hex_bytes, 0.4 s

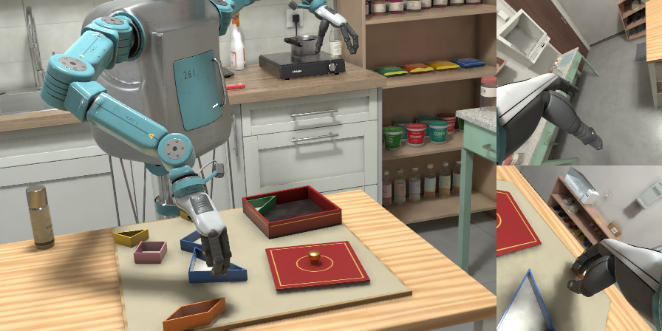R -98 560 1129, 1 100 0, 44 0 -90, 24, tips 15 28 124, 24 66 126, 6 66 125. L 251 318 2080, 0 100 0, -88 0 48, 96, tips 15 12 123, 21 -106 124, 4 -106 125. Base. Camera 641, -2 31 95, 100 6 0

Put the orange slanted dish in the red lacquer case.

545B408768167EF97EC15800800800800800800800800800800800800800800800000800800800800800800800800800800800800
